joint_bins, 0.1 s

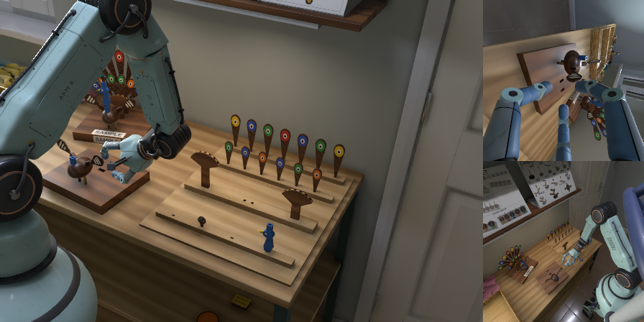R joints 15 38 125 75 57 -133, 392 97 150, 10 79 -60, 61 43 67, 43, tips 0 -29 147, 26 15 147, -26 15 147. Torso joints 314. Base. Camera -460 -699 919, 74 37 -56, 47 -88 3

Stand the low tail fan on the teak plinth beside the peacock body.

135 126 120 114 129 139 78 128 128 128 128 128 128 128 128 128 128 128 128 128
